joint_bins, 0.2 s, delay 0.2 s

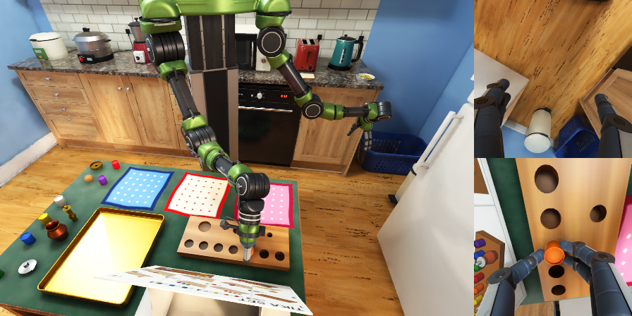R joints -13 36 69 -23 -76 -139, 711 -107 847, -4 4 -100, -89 46 5, 20, tips 0 -19 144, 12 18 146, -12 18 146. L joints 65 31 64 -38 -110 -74, 254 740 772, 0 0 -100, -100 0 0, 126, tips 0 75 145, 12 -74 147, -12 -74 147. Torso joints 561. Base. Camera 1066 -264 1534, -74 25 -63, 32 95 0

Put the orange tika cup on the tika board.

128 128 126 128 130 129 11 128 128 128 128 128 128 128 128 128 128 128 128 128 128 128 255 128 128 128 128 128 128 128 128 128 128 128 128 128
